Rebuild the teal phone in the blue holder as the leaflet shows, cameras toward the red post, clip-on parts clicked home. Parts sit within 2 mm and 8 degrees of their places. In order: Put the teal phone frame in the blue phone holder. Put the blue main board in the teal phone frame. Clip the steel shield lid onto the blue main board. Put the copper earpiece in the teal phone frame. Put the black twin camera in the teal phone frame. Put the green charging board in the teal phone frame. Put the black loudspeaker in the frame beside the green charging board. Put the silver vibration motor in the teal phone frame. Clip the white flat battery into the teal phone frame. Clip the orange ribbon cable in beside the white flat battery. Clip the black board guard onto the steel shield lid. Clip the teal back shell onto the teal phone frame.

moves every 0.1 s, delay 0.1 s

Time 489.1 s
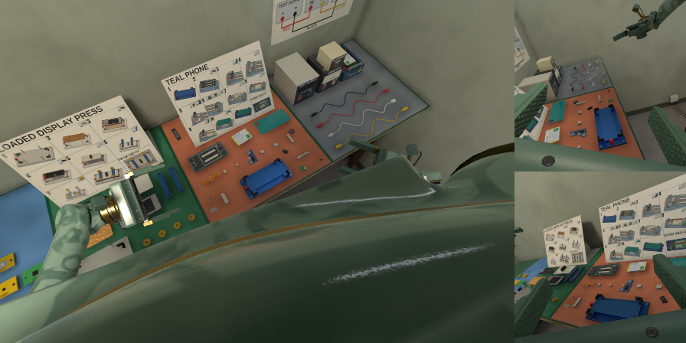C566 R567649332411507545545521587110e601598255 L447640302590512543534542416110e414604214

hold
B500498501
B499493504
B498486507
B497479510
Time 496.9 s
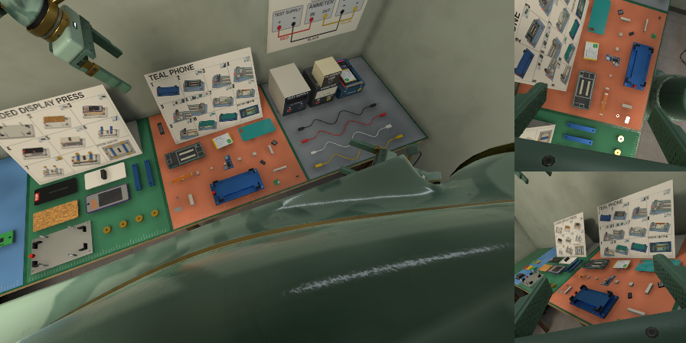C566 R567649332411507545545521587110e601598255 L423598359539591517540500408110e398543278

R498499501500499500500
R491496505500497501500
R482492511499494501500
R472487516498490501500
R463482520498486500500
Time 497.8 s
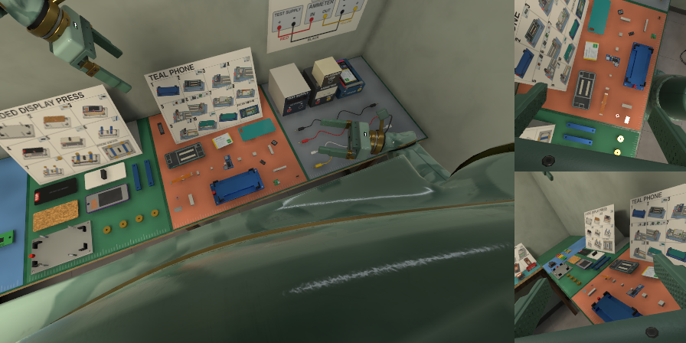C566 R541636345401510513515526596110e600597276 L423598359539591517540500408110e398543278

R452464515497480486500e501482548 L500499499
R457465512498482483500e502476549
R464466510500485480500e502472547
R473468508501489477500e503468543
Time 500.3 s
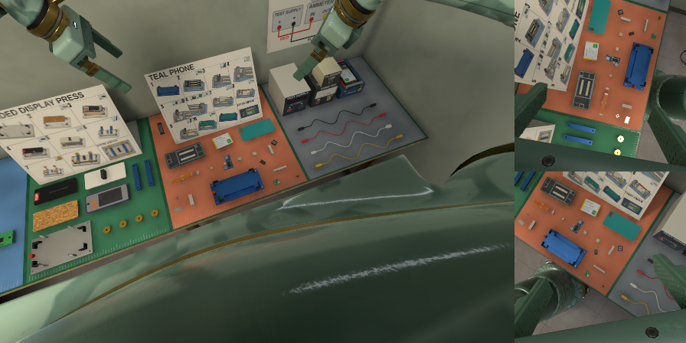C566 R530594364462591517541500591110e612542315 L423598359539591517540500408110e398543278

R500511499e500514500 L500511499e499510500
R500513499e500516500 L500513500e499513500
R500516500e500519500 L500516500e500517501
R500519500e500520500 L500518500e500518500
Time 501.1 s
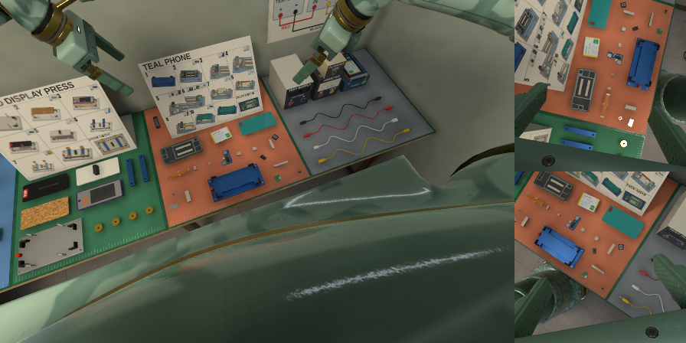C566 R530596363462591517541500591110e612545315 L423600358539591517540500408110e398543277

R500517500e500519500 L500518500e499517501
R500518500e500519500 L499517500e499518501
R500517499e500519500 L499517499e498518501
R500518499e501519500 L500518499e499518500
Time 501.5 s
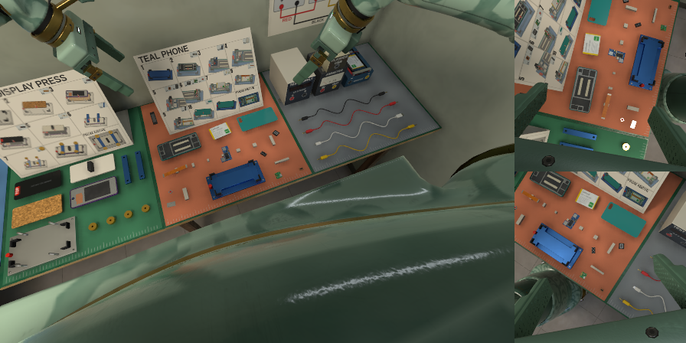C566 R530596362462591517541500591110e613545314 L423600358539591517540500408110e397543277

R500516500e500517500 L500516500e499516501
R500516500e500517501 L500516500e499516501
R500517499e501518500 L500517499e498518501
R500517499e501518500 L500516499e498518500
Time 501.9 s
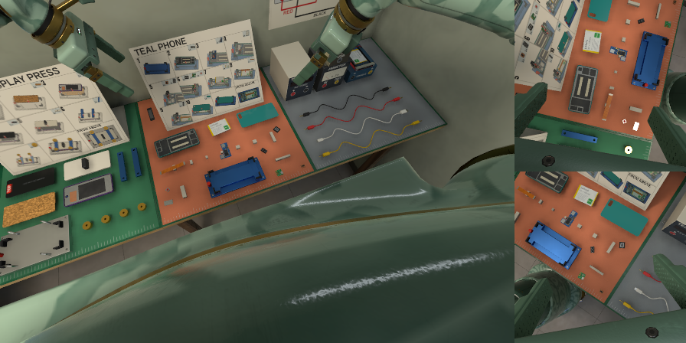C566 R530596362462591517541500591110e613546314 L423600358539591517540500408110e397543276

R500515500e500517501 L500515500e498516501
R500518500e500519501 L500518500e498518501
R500520499e501521501 L500520499e498520501
R500519500e501520500 L500519499e498519501
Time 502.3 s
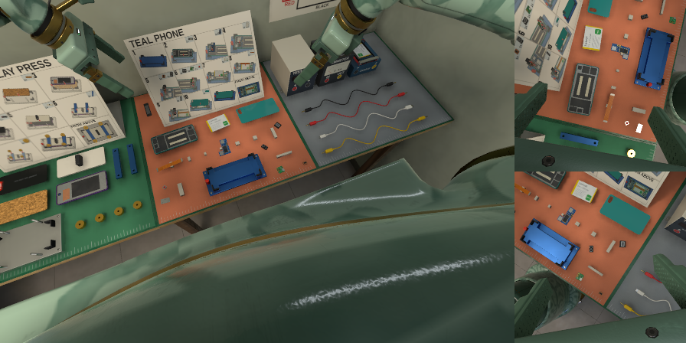C566 R531596361462591517541500591110e613546313 L424600357539591517540500408110e396543276

R500517500e500518501 L500517499e498517501
R500516499e501517501 L501516499e498516501
R500515499e501517501 L500516500e498517501
R500517500e501518501 L500517500e498518501
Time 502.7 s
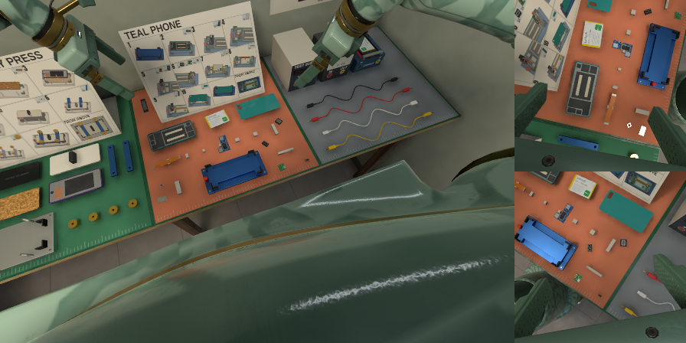C566 R531596360462591517541500591110e614546313 L424600356539591517540500408110e396543275

R500517500e500518501 L500517499e497517501
R500516499e501517501 L500516499499500500500e497516501
R500519499e501519501 L500519499e497519502
R500520500e500521501 L500520500e496521501
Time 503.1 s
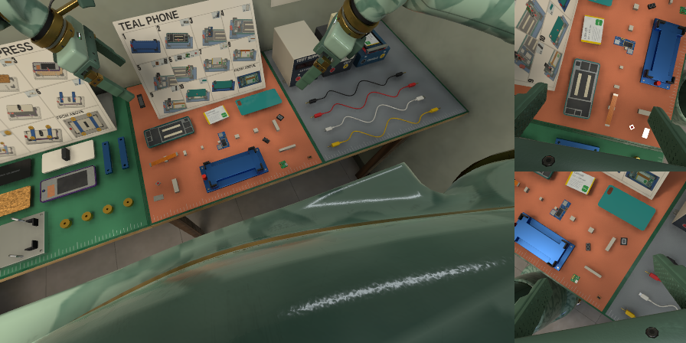C566 R531596359462591517541500591110e615546312 L425600354539591516540499408110e395542274

R500521500e500522501 L500521500e496522500
R500519500e501520501 L500519500e495520500
R500520499e501520502 L500520499e495521500
R500521499e501522501 L500521499e495522500
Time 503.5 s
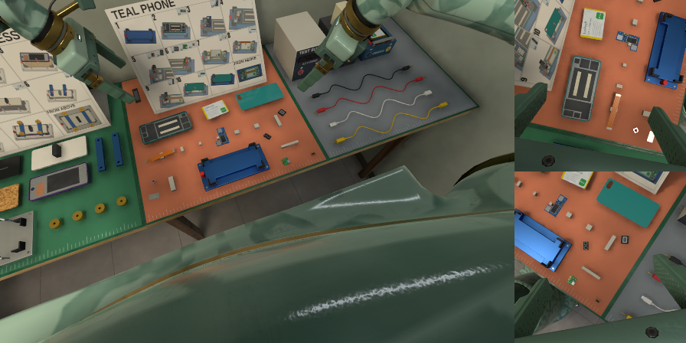C566 R532595357462591517541500591110e616546310 L425600352539591516540499408110e394543272

R500520500e501521501 L500520500e495521501
R500521500e501521502 L500521500e495521501
R500522499e501522502 L500522500e495522501
R500521499e501522502 L500521500e494522501
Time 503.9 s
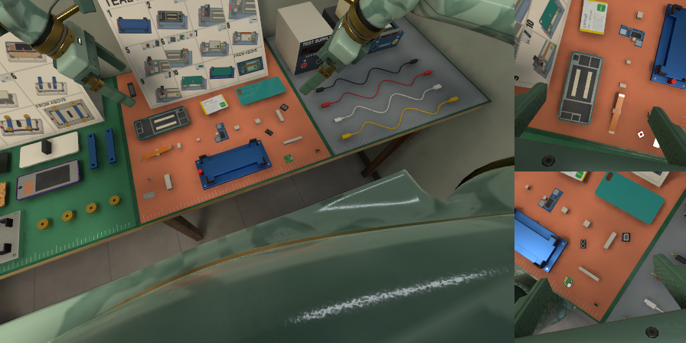C566 R533596354462591517541500591110e617546308 L426600350539591516540500408110e392543270

R500521499e501522502 L500521499e494523501
R501522500e501522502 L500522499e494523501
R500521500e501522502 L500520500e494522501
R500521499e501522502 L500521500e494522501
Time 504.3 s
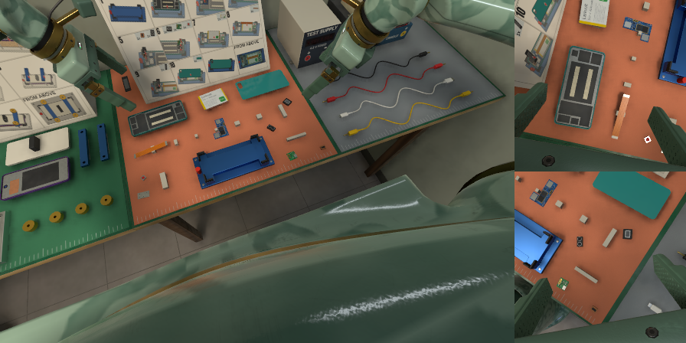C566 R534595351462591517541500591110e619546306 L427600347539591516540500408110e391543268

R500521500e501521502 L500521499e493522501
R500521500e501521502 L500521499e493523501
R500520499e501521502 L501520500e493522501
R500519499e501520502 L501518500e493521501
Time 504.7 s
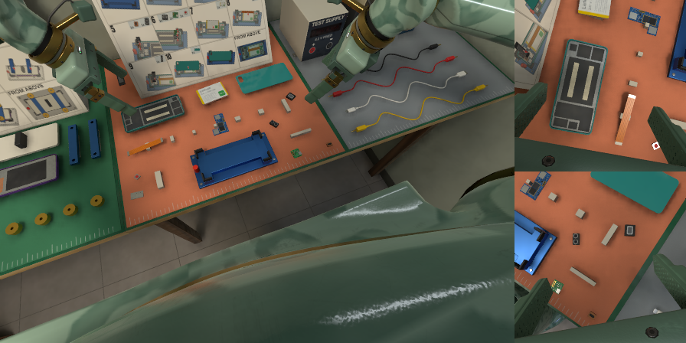C566 R536595348462591517541500591110e621545303 L429599343539591516540500408110e389543265

R500517499e501520502 L500516499e492520501
R500513500e501517502 L500513499e493517501
R500510500e501512501 L500510499e495513500
R500506499e500508500 L500506500e497508500
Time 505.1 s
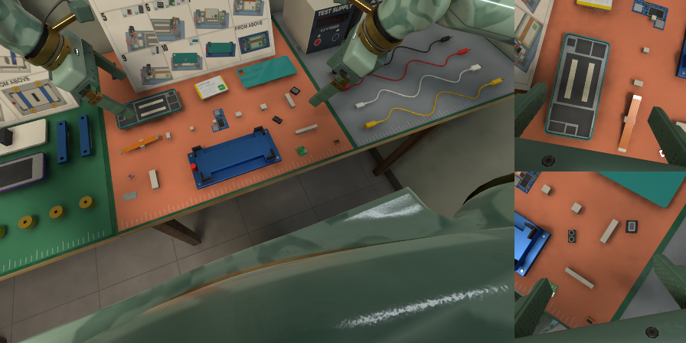C566 R537593344462591517541500591110e622544301 L430597340539591517540500408110e388542262

R500503499 L500503499
L500501499500500500500
hold
hold
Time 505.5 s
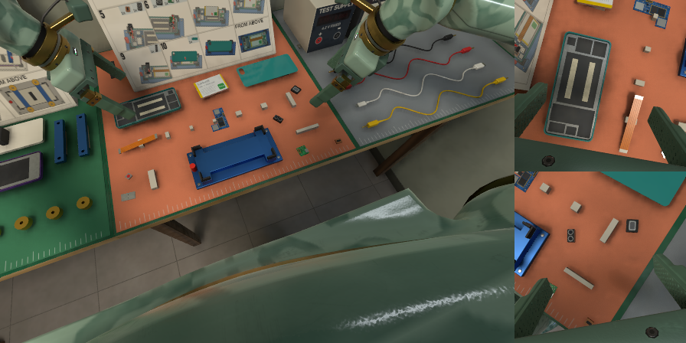C566 R537593344462591517541500591110e622544301 L430597340539591517540500408110e388542262

L499508505500500500475
L497516511
L496523516
L496526517501500500500
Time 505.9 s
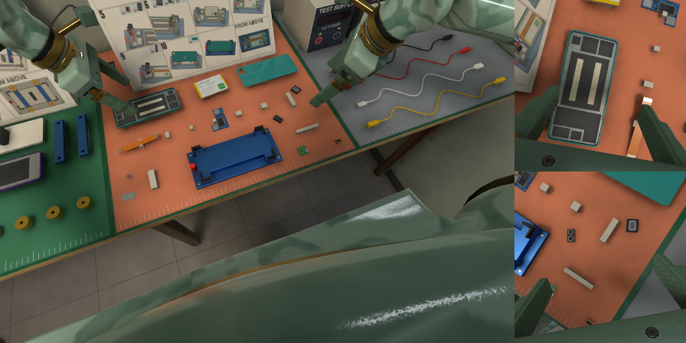C566 R537593344462591517541500591110e622544301 L429603344539591516540500408085e391545265

L497522512
L498514507
L499507503
hold
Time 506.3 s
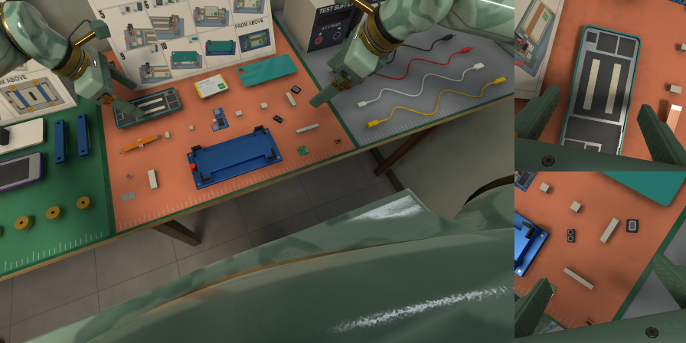C566 R537593344462591517541500591110e622544301 L428610348539591517540500408085e395548268

R501500499
hold
hold
L502504500
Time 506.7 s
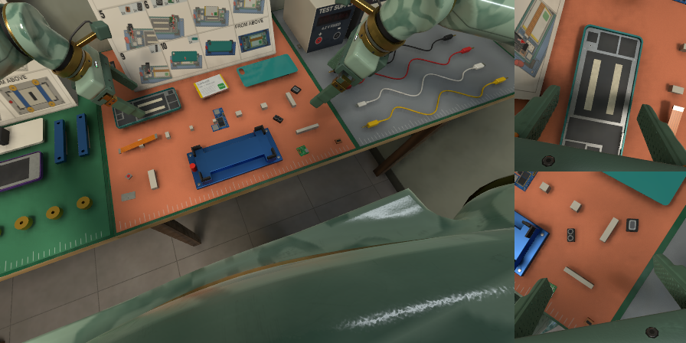C566 R537593344462591517541500591110e623544301 L428610348539591517540500408085e395548268

L505508500500499500500
L507510501
L507510501
L504510500
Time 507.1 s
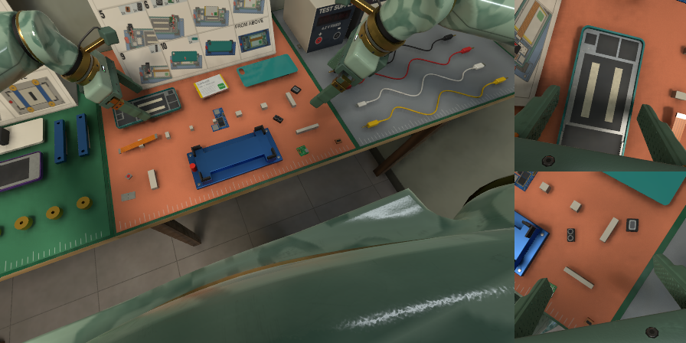C566 R537593344462591517541500591110e623544301 L431614348539591517541500409085e397551269

L501508500
L500506500
L500504499
L500502499
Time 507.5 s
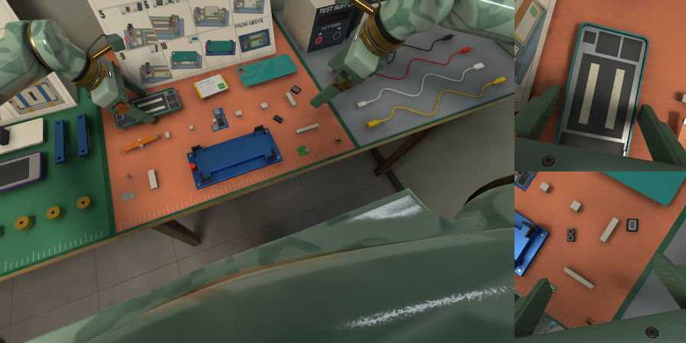C566 R537593344462591517541500591110e623544301 L431617348539591517541500409085e397552269

hold
L500500500
L500500500500500500486
hold
hold
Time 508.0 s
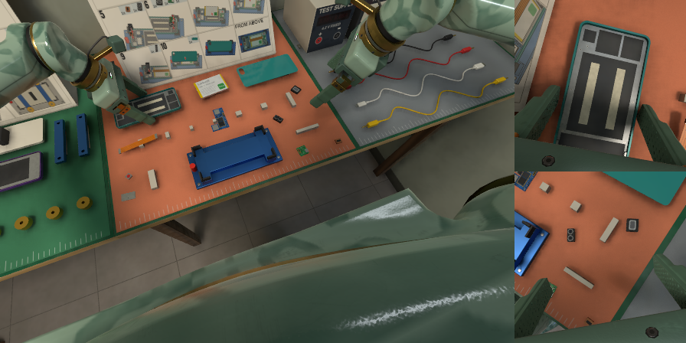C566 R537593344462591517541500591110e623544301 L431617348539591517541500409075e398552269

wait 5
L500499499
hold
hold
L500495499
L501492499
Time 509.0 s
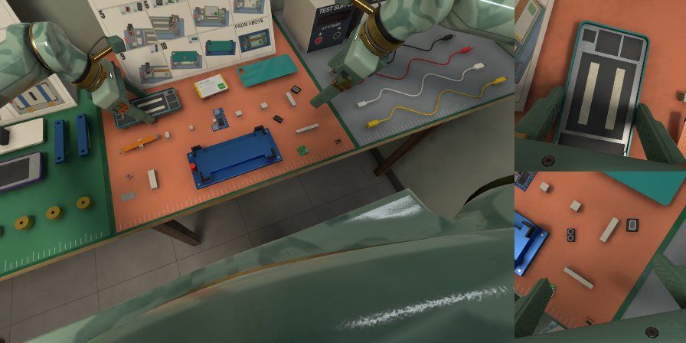C566 R537593344462591517541500591110e623544301 L431617348538591517541500409076e397552269

L506489496
L513487492
L524485485
L535486478500501500500
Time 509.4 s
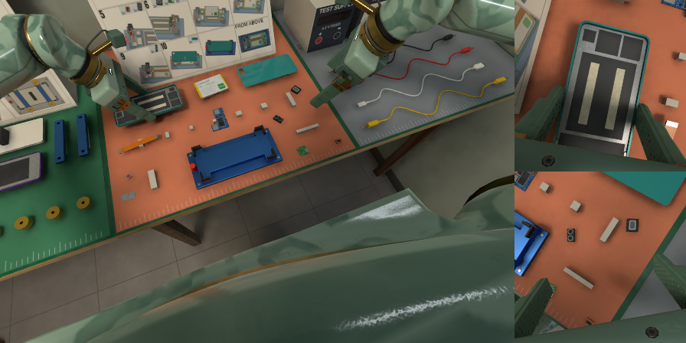C566 R537593344462591517541500591110e623544301 L437612345538591518541501409076e394550267

L541489474
L542492473499502499500
L543495472499502499500
L544496472
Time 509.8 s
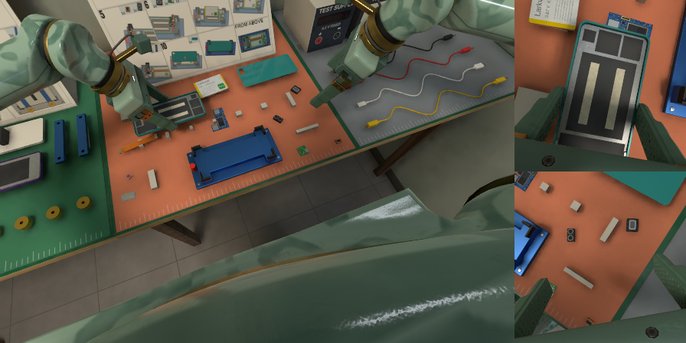C566 R537593344462591517541500591110e623544301 L455608334539591517539500408076e393549265

L544497473500502500500
L544498473
L543499473499502499500
L542500473
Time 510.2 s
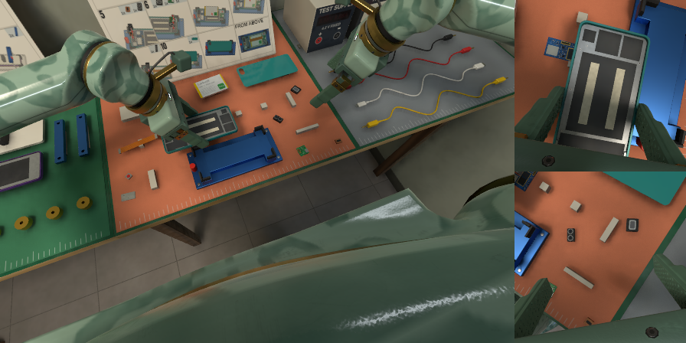C566 R537593344462591517541500591110e623544301 L474607322539591516537500407076e396551269

L537502477
L529503481500501500500
L519504487
L511504493
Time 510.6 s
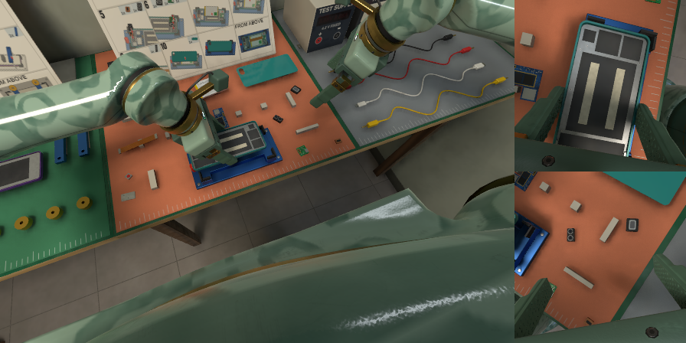C566 R537593344462591517541500591110e622544301 L487608314540591515536500407076e402553272

L505502497
hold
hold
L500500499
L500502500
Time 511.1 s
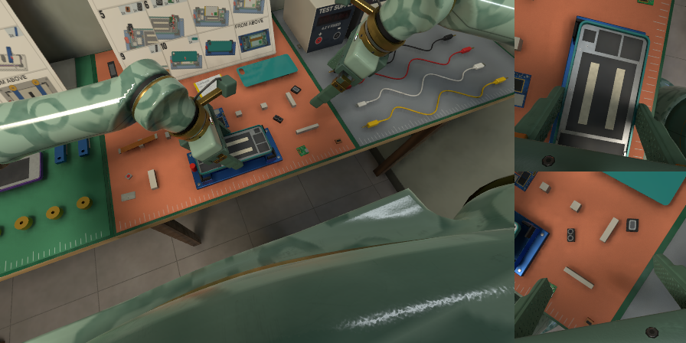C566 R537593344462591517541500591110e623544301 L489609313540590515536500407076e403554273

L501503500
L501504501
L501504501501499500500
L501504500
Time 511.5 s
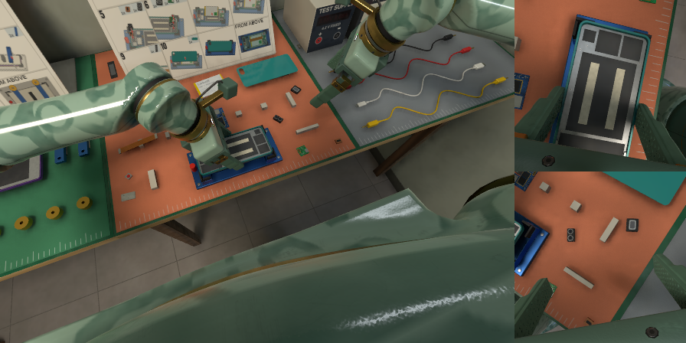C566 R537593344462591517541500591110e623544301 L489611314540590515537500407076e403555273

L501504499
L501504500
L500504500
L500504499
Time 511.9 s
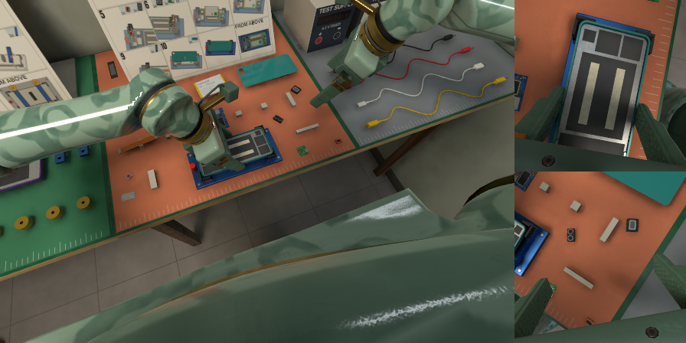C566 R537593344462591517541500591110e623544301 L489613314540590516537500407076e404556272

L500505499
L500504499
L500504499
L500505499
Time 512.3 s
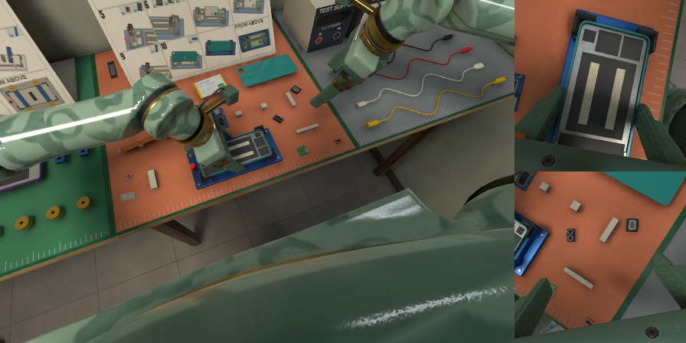C566 R537593344462591517541500591110e623544301 L489614314540590516537500407076e404557272

L500499500
hold
hold
hold
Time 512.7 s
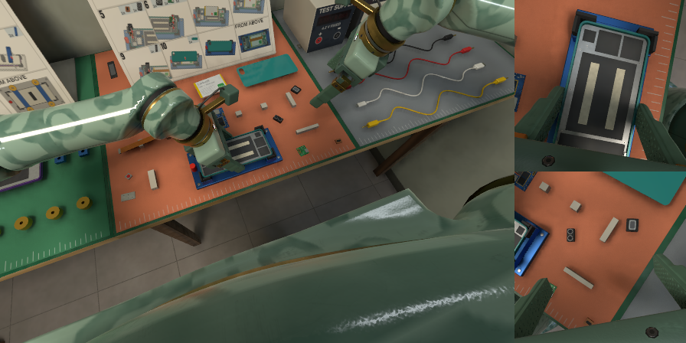C566 R537593344462591517541500591110e623544301 L489614314540590516537500407076e404557272

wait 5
L500500499500500500510
L500500499500500500504
hold
L500499500
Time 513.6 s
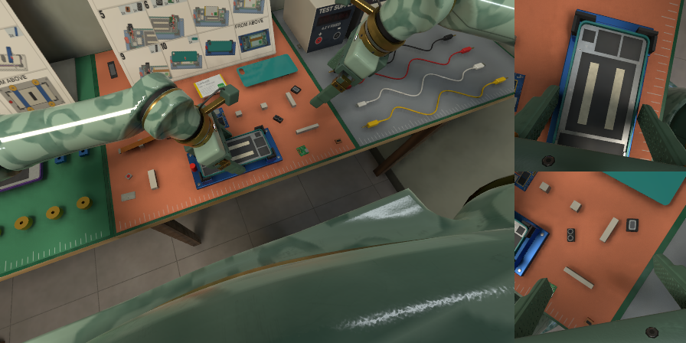C566 R537593344462591517541500591110e623544301 L489614314540590516537500407080e404557272

L500497500
L500494500
L500491501500498500500
L499488504500495500500
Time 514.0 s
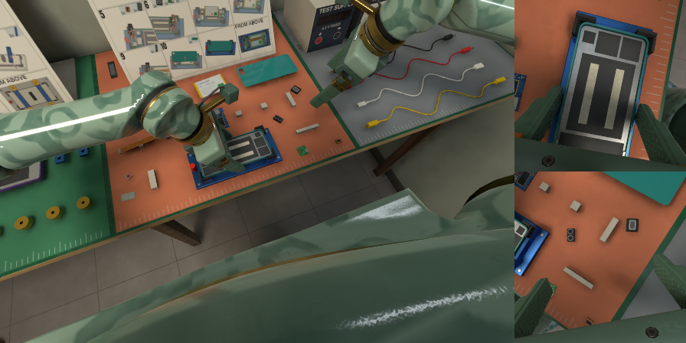C566 R537593344462591517541500591110e623544301 L489613314540590516537500407080e404555273

L497487509500489500500
L496489513500482500500
L495492515500477500500
L494494516500475500500
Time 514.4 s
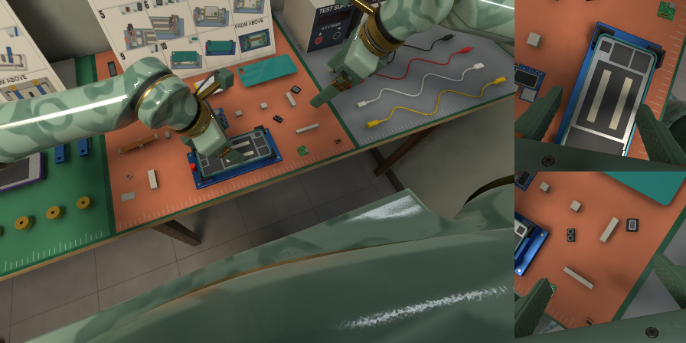C566 R537593344462591517541500591110e623544301 L488608319535591523556500417080e404554274

L494495516501474500491
L495497515501474500500
L495498515500475500491
L494499515500475500500
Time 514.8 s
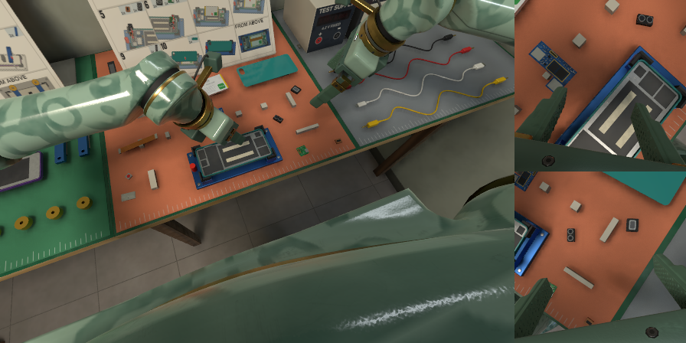C566 R537593344462591517541500591110e623544301 L485606326524590535583500445061e407554276

L494499515501474500491e512496508
L494500514500474500500e513488511
L494501514500475501490e515482513
L494502514500475501500e517480513
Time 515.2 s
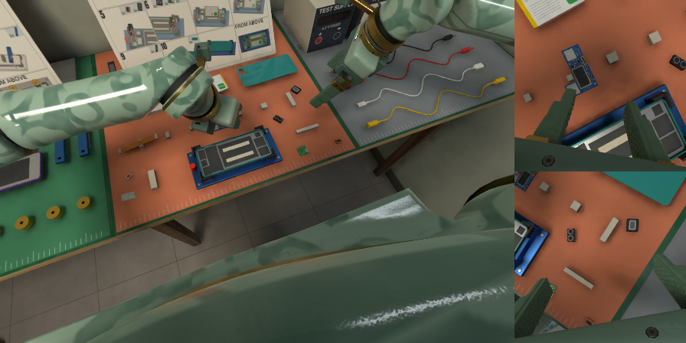C566 R537593344462591517541500591110e623544301 L482606332509591541598499480042e413550280

L493503514500474500491e518481512
L493504514500474500500e520483512
L494505514500477500500e520486510
L495507513500481500500e519490508
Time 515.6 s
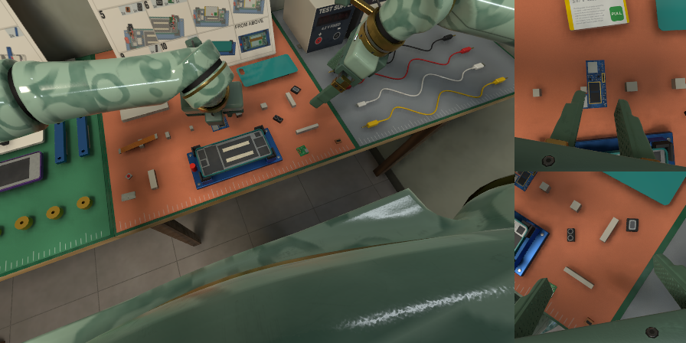C566 R537593344462591517541500591110e623544301 L480608339492591542598500519033e421543285

L496509510501486500500e515495505
L497510506500493500500e509500503
L498507503500498500500e504501501
hold
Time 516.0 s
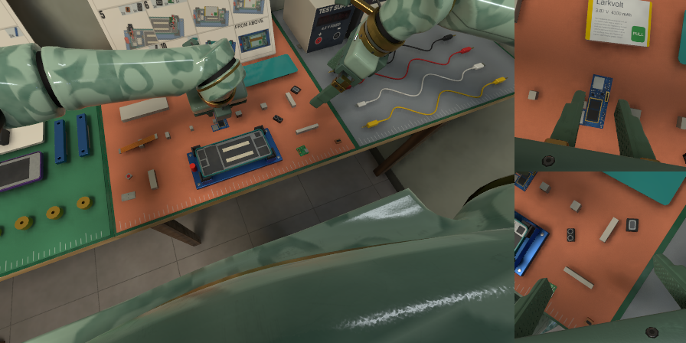C566 R537593344462591517541500591110e623544301 L478612343485591539593500536033e426542287

L500500500
hold
hold
L500501500
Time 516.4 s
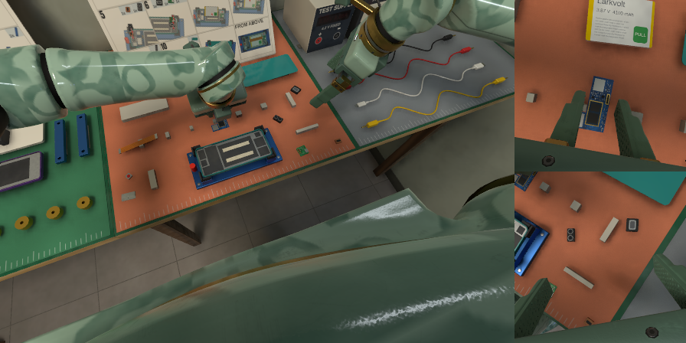C566 R537593344462591517541500591110e623544301 L478613343485591540593500536033e426542287

L500503500
L499504501
L499505501
L499505501
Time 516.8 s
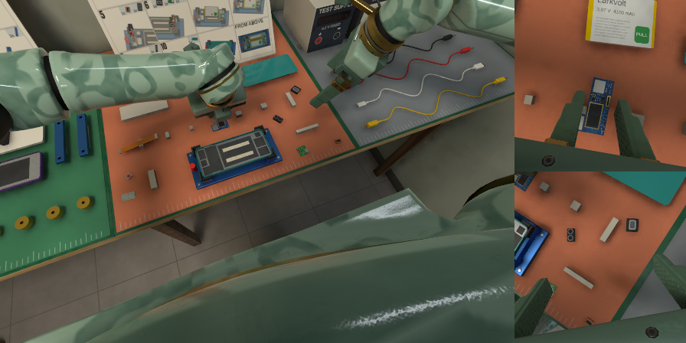C566 R537593344462591517541500591110e623544301 L477615344485591540593500536033e426544286

L500505501500500501500
L500505501
L499505500
L499505500
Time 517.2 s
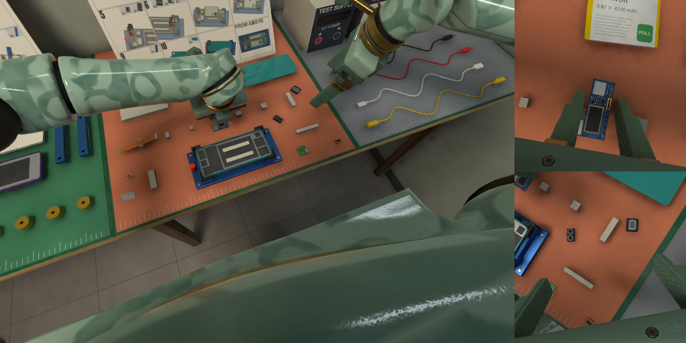C566 R537593344462591517541500591110e622544301 L477617344484590540593501535033e427545286

L500505499e502500501
L500506499e502498501
L500499499e499502499
hold
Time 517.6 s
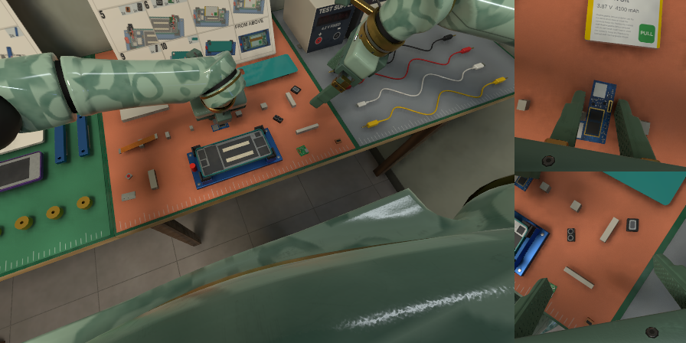C566 R537593344462591517541500591110e622544301 L477618344484590540593501535033e427545286

hold
hold
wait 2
L501500499
L501500499500500500488e501496501
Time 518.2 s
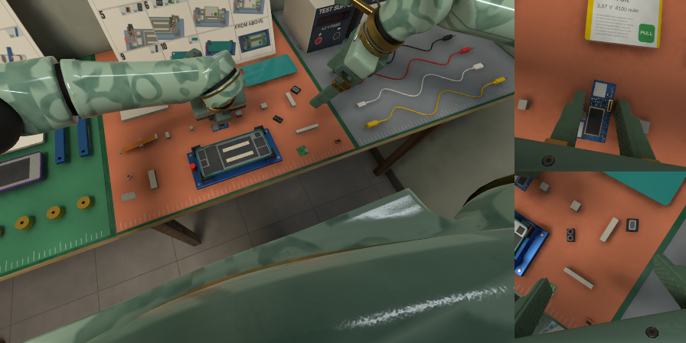C566 R537593344462591517541500591110e623544301 L477618344484590540593501535033e427545286

Le501495501
hold
hold
hold
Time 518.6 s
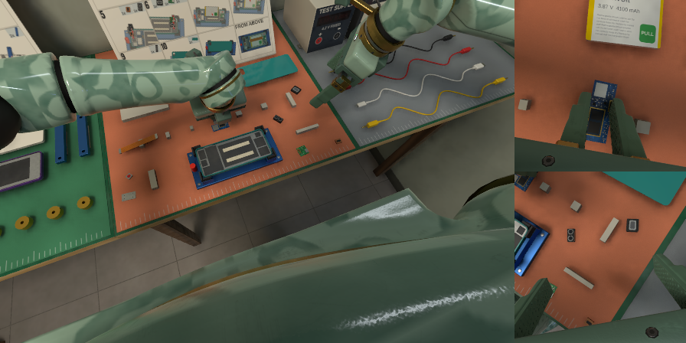C566 R537593344462591517541500591110e623544301 L477618344484590540593501536021e428544287

hold
L500499500
hold
hold
hold
L500500499
L500500499500500500511
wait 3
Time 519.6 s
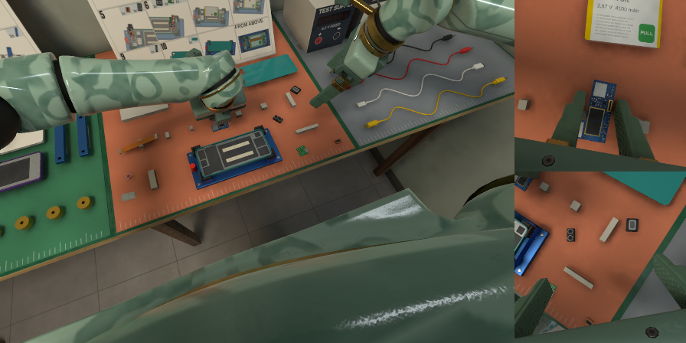C566 R537593344462591517541500591110e622544301 L477618344484590540594501535032e427544287

L500498499
L501494499
L502490498
L503486493
L503486490
